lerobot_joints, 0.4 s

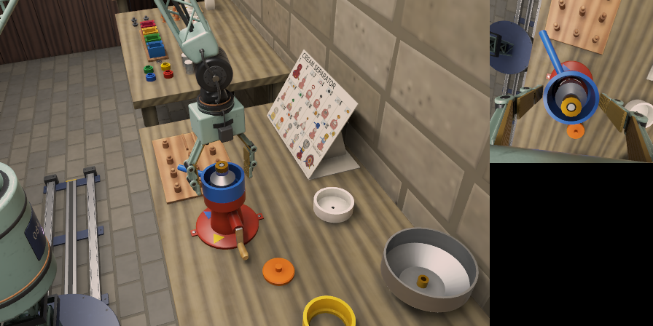R joints 5 37 123 0 21 -104, 661 -58 172, 0 0 -100, 99 15 0, 140. Torso joints 161. Camera 487 -977 974, 20 76 -62, 96 -28 -4
{"j1.pos": 5.2, "j2.pos": 36.7, "j3.pos": 122.5, "j4.pos": -0.2, "j5.pos": 20.8, "j6.pos": -103.7, "grip.pos": 79, "t1.pos": 161.3}

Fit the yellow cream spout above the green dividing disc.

{"j1.pos": 6.3, "j2.pos": 34.4, "j3.pos": 121.4, "j4.pos": -0.2, "j5.pos": 24.2, "j6.pos": -104.4, "grip.pos": 79, "t1.pos": 161.3}
